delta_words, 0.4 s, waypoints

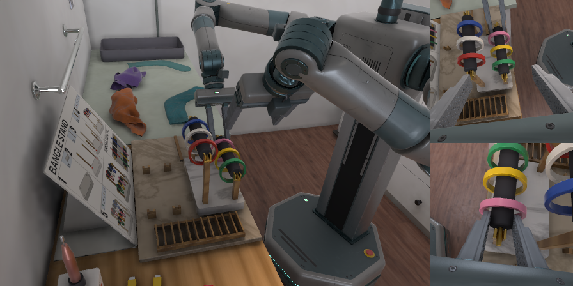R 41 557 845, 15 79 -59, -97 0 -25, 35. L 99 349 616, -14 80 58, 97 0 23, 98. Base. Camera 682, 2 56 83, 100 -4 0

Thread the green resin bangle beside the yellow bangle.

R down 2 tipaway 0 open 17 L right 0 tipaway 0
